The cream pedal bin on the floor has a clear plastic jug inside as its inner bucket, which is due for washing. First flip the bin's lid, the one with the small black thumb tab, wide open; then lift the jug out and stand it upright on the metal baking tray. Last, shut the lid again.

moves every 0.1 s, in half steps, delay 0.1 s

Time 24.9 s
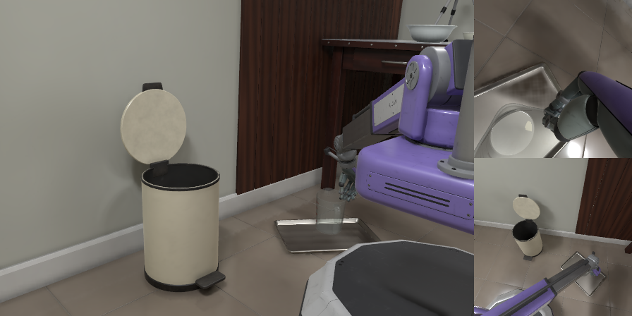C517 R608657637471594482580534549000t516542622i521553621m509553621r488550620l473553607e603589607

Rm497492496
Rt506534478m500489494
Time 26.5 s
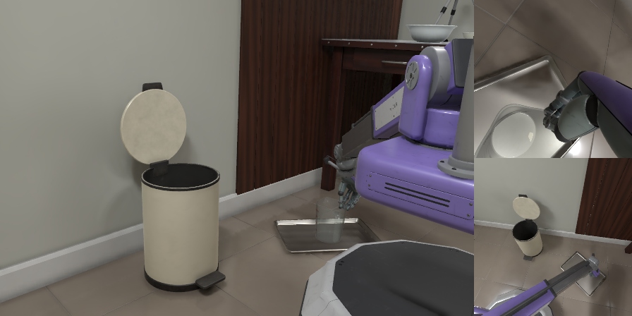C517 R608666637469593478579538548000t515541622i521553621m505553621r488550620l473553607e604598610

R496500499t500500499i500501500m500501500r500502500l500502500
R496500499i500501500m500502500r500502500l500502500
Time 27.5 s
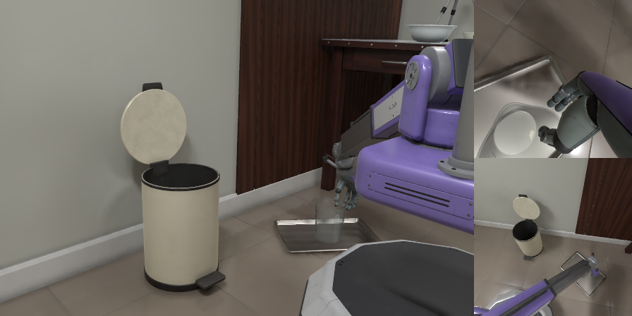C517 R607664637469593478579538548037t515522622i521573623m504576623r488571620l473573608e603596609

R499444499t500496500m500502500
R499458499m500499500
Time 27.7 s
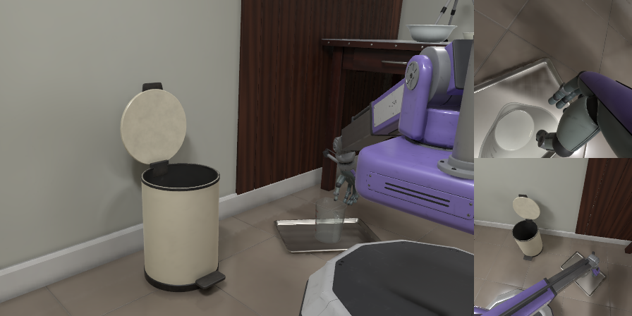C517 R606658637469593478579538548048t515516622i521579623m504581623r488578619l473579607e603590608

R500476500
hold
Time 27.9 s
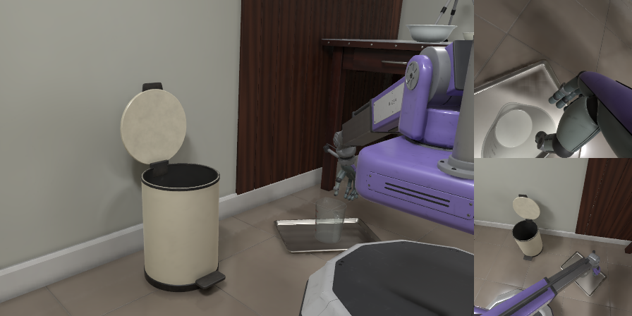C517 R606653637469593478579538548050t515515622i521580623m504582623r488580619l473582606e602586608

Rm500499500
hold
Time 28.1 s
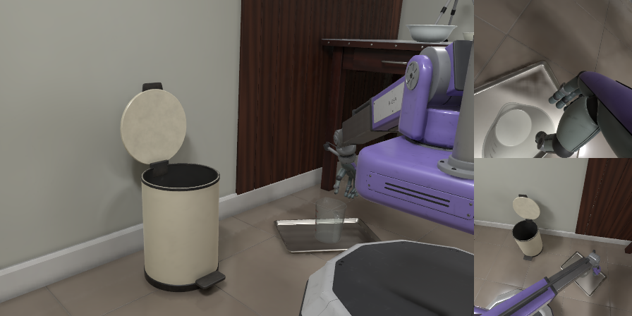C517 R606652637469593478579538548050t515515622i521580623m504581623r488580619l473582606e603585608

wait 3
R499500499
hold
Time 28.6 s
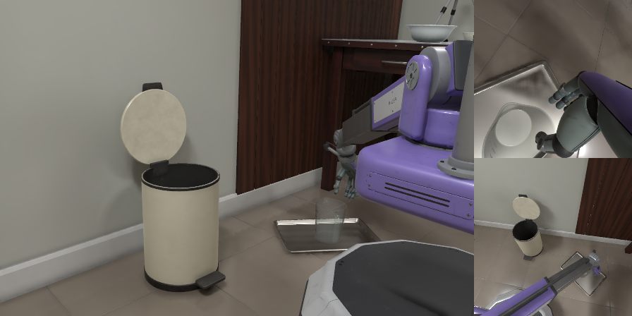C517 R606652637469593478579538548050t515515622i521580623m504580623r488580619l473582606e603585608

hold
hold
R484484496504496496500
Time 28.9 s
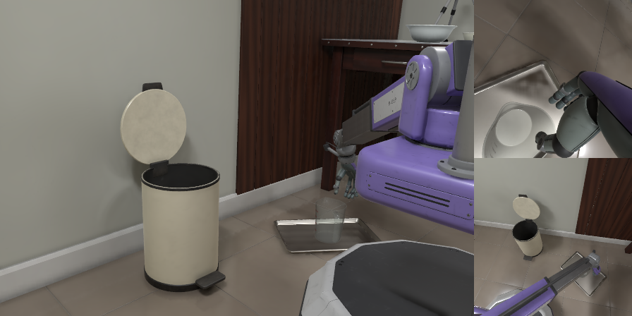C517 R606652636469593478579538548050t515515622i521580623m504580623r488580619l473582606e602585608

R466466489510490493500
R443444480514484489500
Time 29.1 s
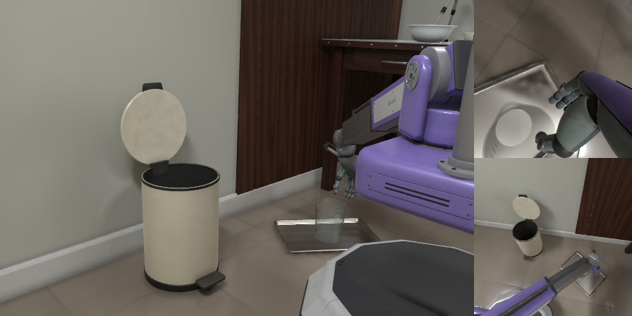C517 R605652636470593479579537549050t515515622i521580623m504580623r488580619l473582606e601585607

R429432475518480484500
R417422470523478483500
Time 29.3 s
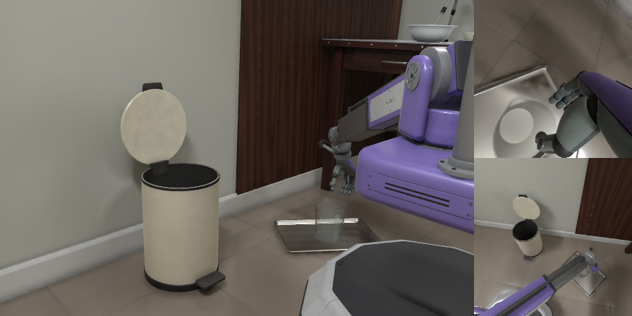C517 R600647635475595482578531554050t515515622i521580623m504580623r488580619l473582606e596581603

R412420466523476483500
R412418466523476483500
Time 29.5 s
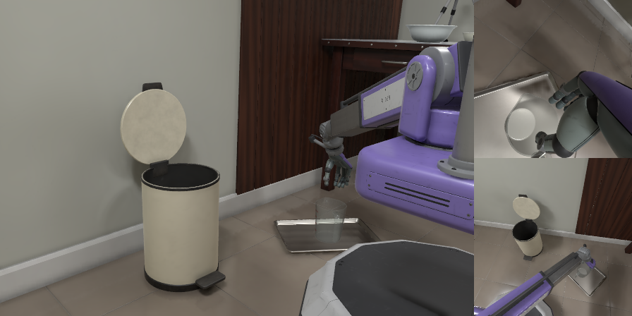C517 R593639632482598487575522562050t515515622i521580623m504580623r488580619l473582606e587575595

R411418468523476483500
R414418468523476483500
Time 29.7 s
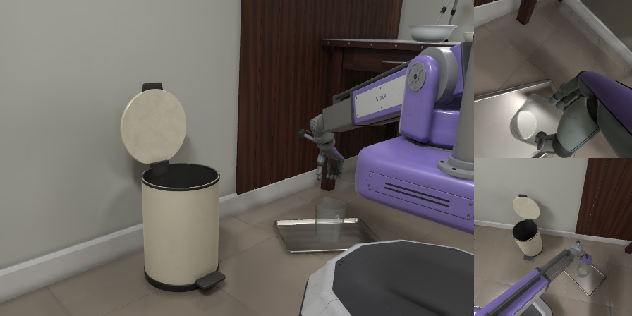C517 R584631629489599494570512570050t515515622i521580623m504580623r488580619l473582606e578569587

R411418468523476483500
R411418468523476486500
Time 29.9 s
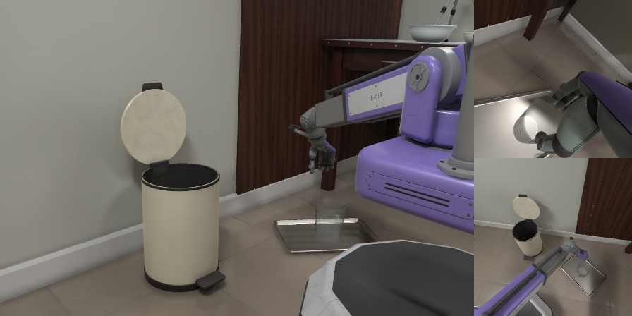C517 R576623626495600501565503576050t515515622i521580623m504580623r488580619l473582606e570564579

R411422468521474487500
R411422468520474486500
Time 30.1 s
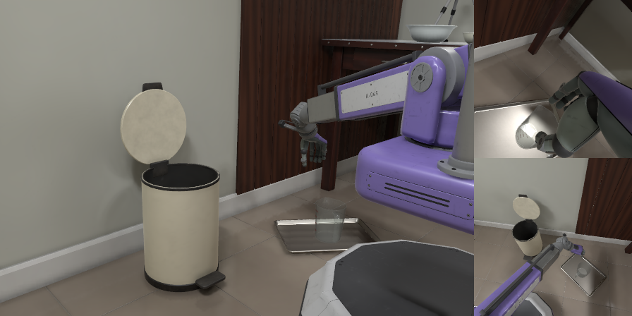C517 R567615623500600508558493581050t515515622i521580623m504580623r488580619l473582606e562559572

R411424468518474487500
R411426468517474489500
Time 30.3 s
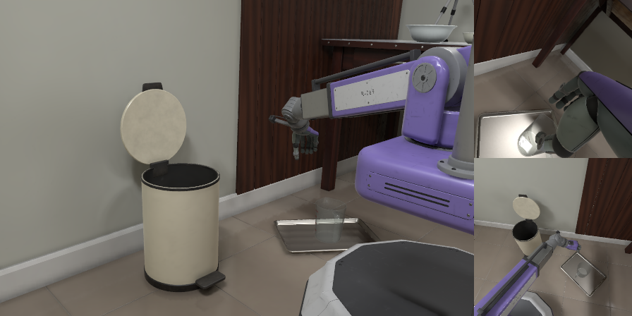C517 R558607620504599516550484585050t515515622i521580623m504580623r488580619l473582606e556555565

R409424466516472490500
R408428465513470493500
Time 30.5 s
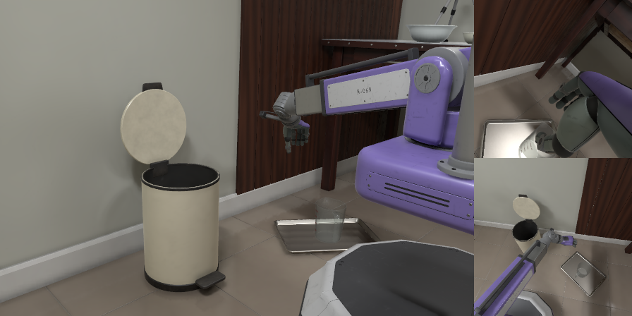C517 R549599617507597522541477588050t515515622i521580623m504580623r488580619l473582606e550551559

R408430468511470494500
R408432468510468496500
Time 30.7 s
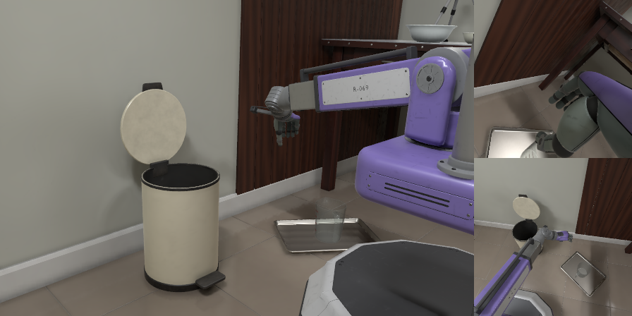C517 R540592614508596527531472591050t515515622i521580623m504580623r488580619l473582606e544546553

R408430468508468497500
R407432466506468500500
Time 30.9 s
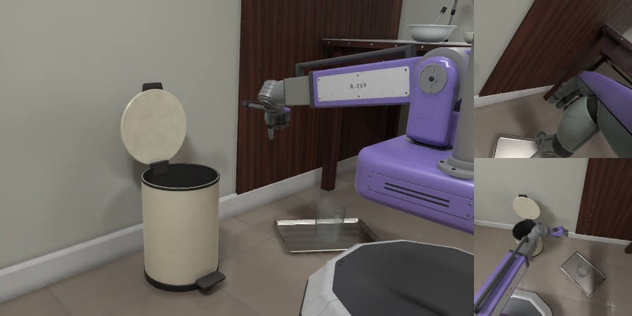C517 R531585611507595532521468592050t515515622i521580623m504580623r488580619l473582606e540542549

R407436466504468501500
R404436466503466500500
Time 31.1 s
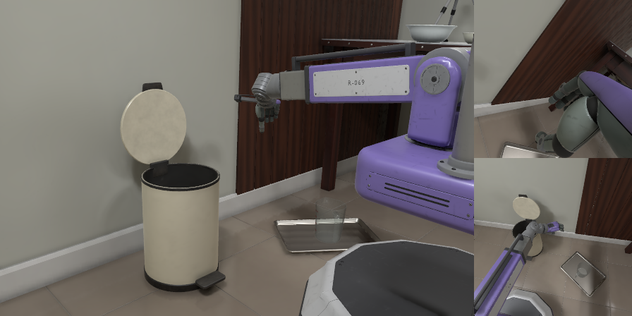C517 R521578608504594534511466593050t515515622i521580623m504580623r488580619l473582606e536537545

R405436468503464500500
R405436468501464501500
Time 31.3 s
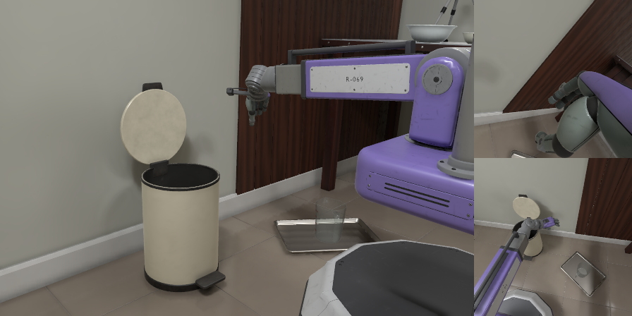C517 R511572604500593536500464593050t515515622i521580623m504580623r488580619l473582606e532532542

R405436468500464503500
R405436468500466503500
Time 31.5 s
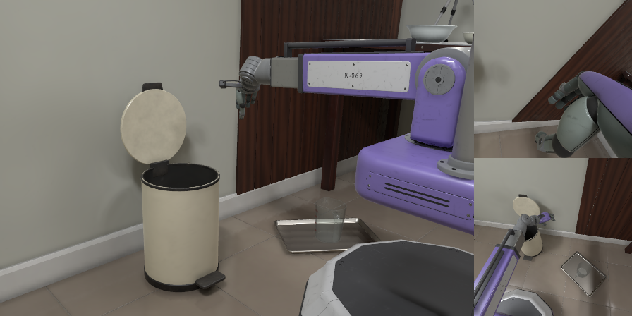C517 R501565601496593536488464592050t515515622i521580623m504580623r488580619l473582606e528527540

R405436468501466501500
R405436468501466501500
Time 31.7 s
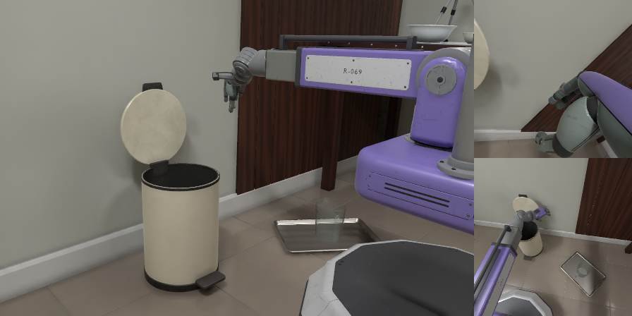C517 R492559598491593535477464590050t515515622i521580623m504580623r488580619l473582606e524522538

R405440470501466501500
R401444472500466503500
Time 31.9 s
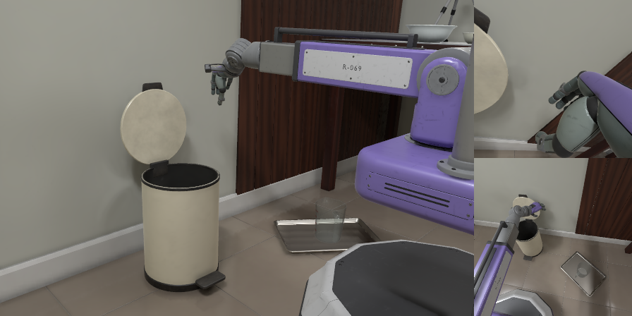C517 R482553594488593535467463587050t515515622i521580623m504580623r488580619l473582606e520517537

R397450476500468503500
R394462482500470503500
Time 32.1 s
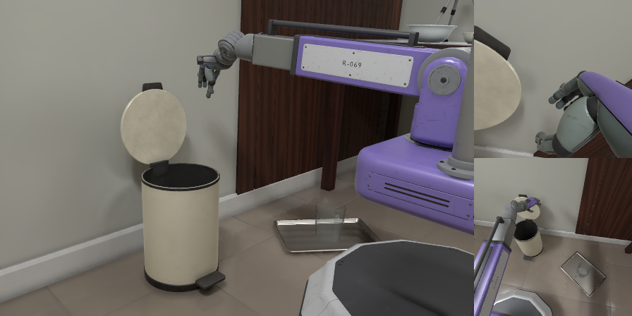C517 R472547591484593533457463582050t515515622i521580623m504580623r488580619l473582606e514513537

R393472489501472501500
R390482494500472500500
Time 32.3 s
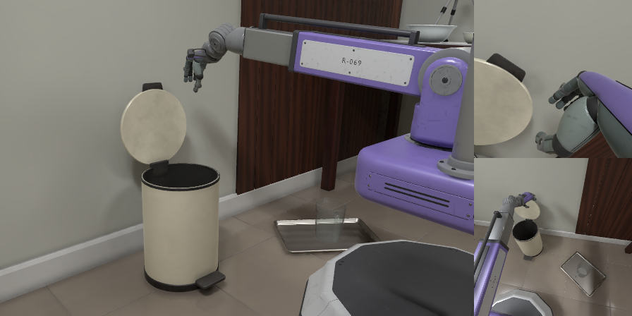C517 R461543589480593531449463578050t515515622i521580623m504580623r488580619l473582606e508509538

R391490496499476501500
R408514496499482501500
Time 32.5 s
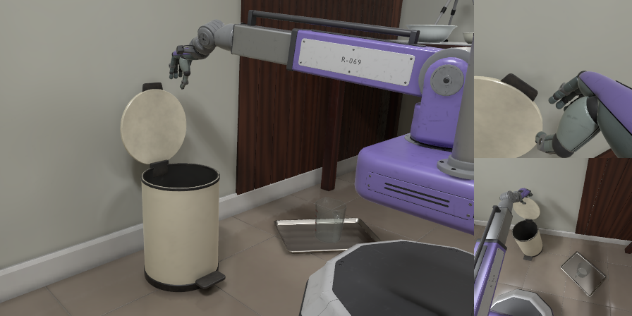C517 R450541588478593530442463572050t515515622i521580623m504580623r488580619l473582606e500507540

R429538492500486503500
R456550493
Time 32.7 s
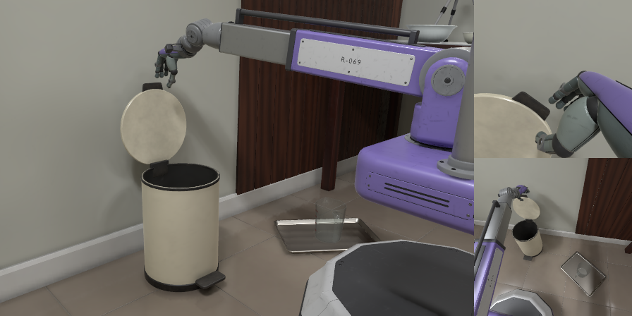C517 R440542588476593528437463568050t515515622i521580623m504580623r488581619l473582606e492508542

R480542494
R494526497
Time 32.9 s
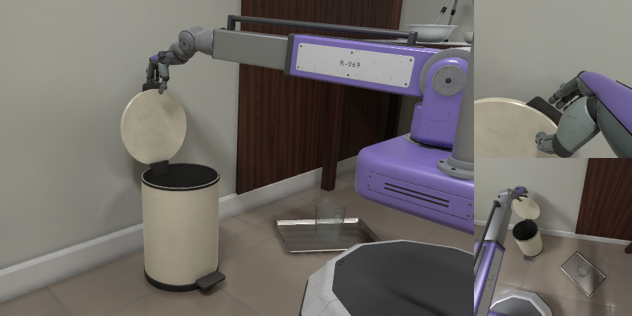C517 R434547587474593527435462566050t515515622i521580623m504580623r488581619l473582606e489512543

hold
hold
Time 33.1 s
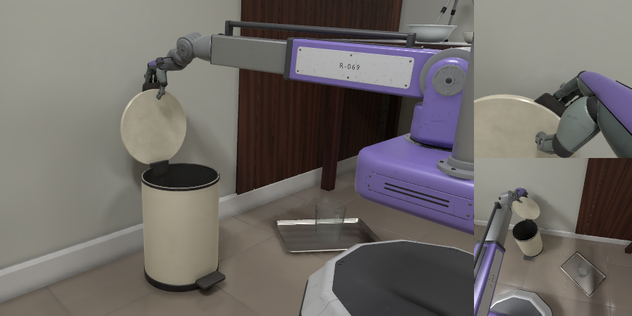C517 R434550586474593527435462566050t515515622i521580623m504580623r488581619l473582606e488515542

hold
hold
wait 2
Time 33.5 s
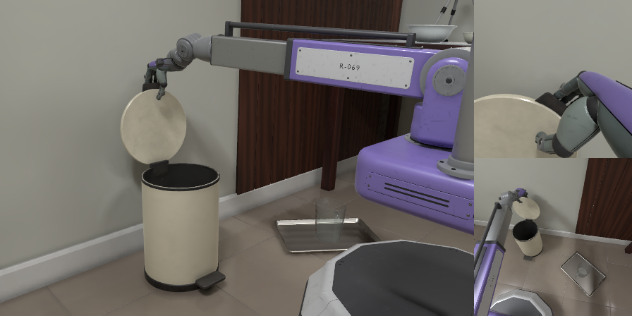C517 R434551586474593527435462566050t515515622i521580623m504580623r488581619l473582606e488515542

R503496500
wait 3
R517498486503496503500
R532498470506492506500
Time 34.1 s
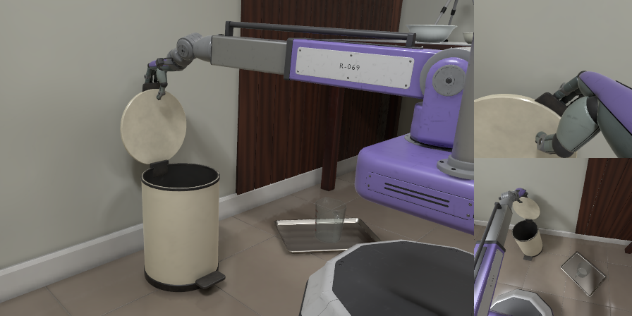C517 R434551586474593527435462566050t515515622i521580623m504580623r488581619l473582606e488515542

R555500448507486510500
R569502433509480511500
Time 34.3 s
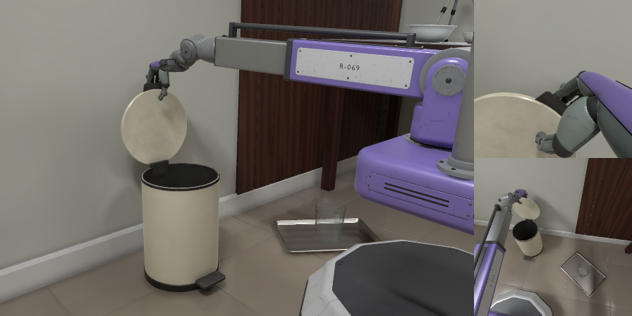C517 R436550584472592528434460564050t515515622i521580623m504580623r488581619l473582606e492516540

R579510426510474513500
R576518429510468513500
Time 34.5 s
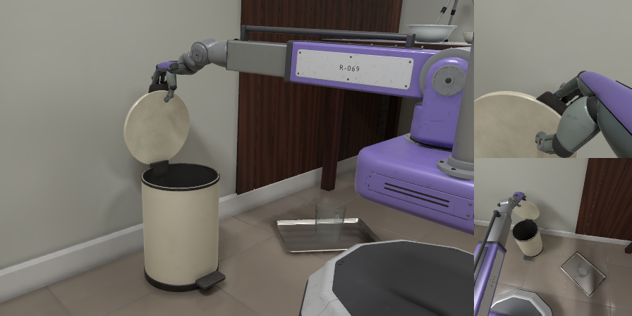C517 R443551577466590529432455558050t515515622i521580623m504580623r488581619l473582606e501518534

R572526433507464513500
R568532438504462513500
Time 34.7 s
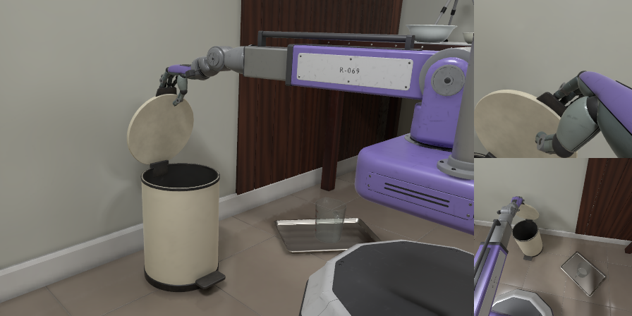C517 R450552570459587529428450549050t515515622i521580623m504580623r488581619l473582606e512522530

R564540442504462513500
R559548443506462514500
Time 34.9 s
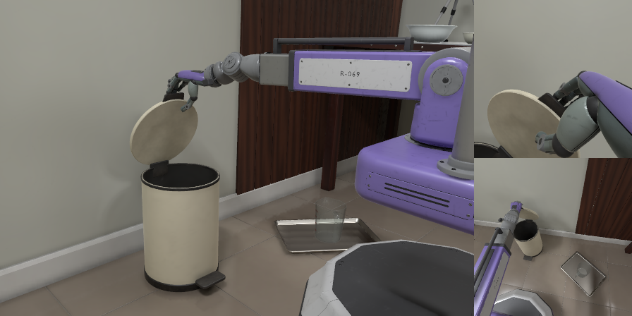C517 R457556563453584525425446539050t515515622i521580623m504580623r488580619l473582606e522527527

R558560445504462516500
R555570448503464517500
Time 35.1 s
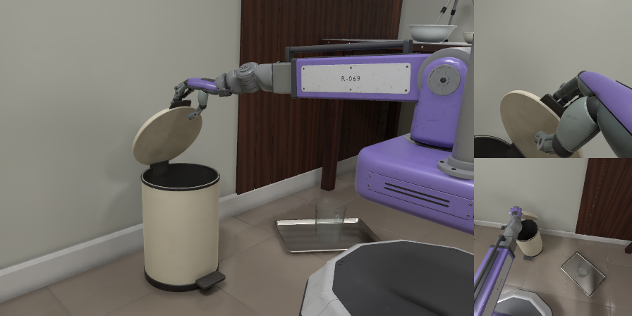C517 R462560557446582520423442528050t515515622i521580623m504580623r488581619l473582606e531533526

R552580450503468517500
R547586456501474516500
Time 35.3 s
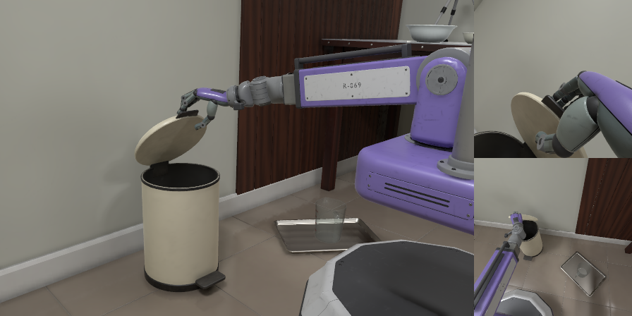C517 R468567552439578515424438517050t515515622i521580623m504580623r488580619l473582606e538540526

R538586465500484514500
R531582472500490514500
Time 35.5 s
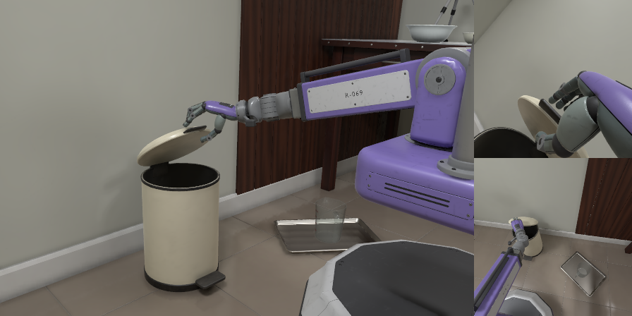C517 R472575547434574510426433510050t515515622i521580623m504580623r488581619l473582606e543549525

R523572477500496511500
R517562483500498508500
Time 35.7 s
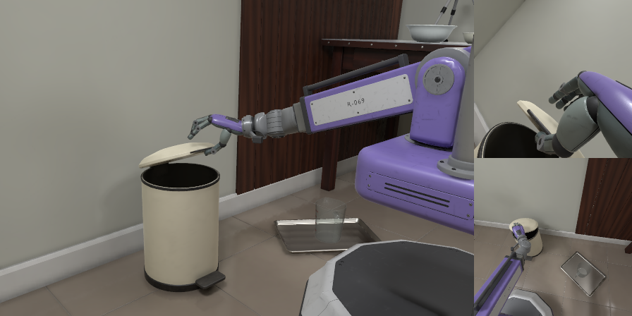C517 R476584544430571508430429507050t515515622i521580623m504580623r488581619l473582606e546558524

R513552487499498507500
R510544490500498506500
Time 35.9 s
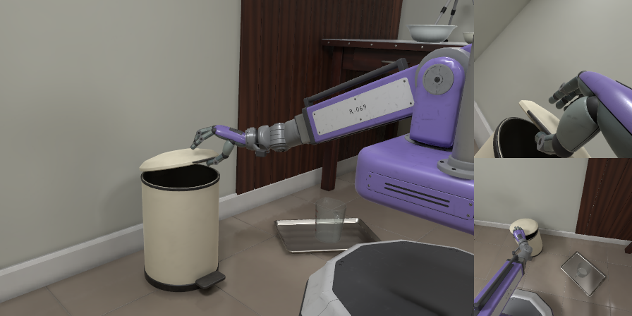C517 R477590542427568508432427507050t515515622i521580623m504580623r488580619l473582606e548565523

R507538493500500506500
R507532496501500504500
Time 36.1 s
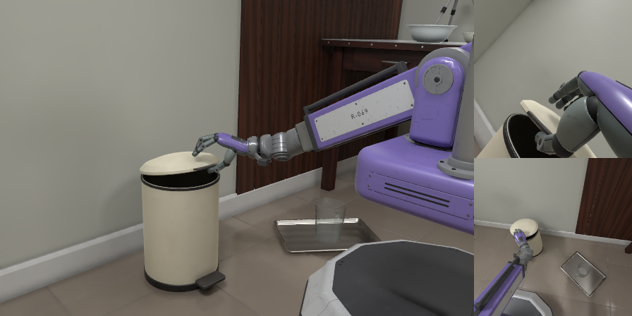C517 R478595541425566507434425506050t515515622i521580623m504580623r488581619l473582606e549570523

R506526497500500503500
R503522497500500503500
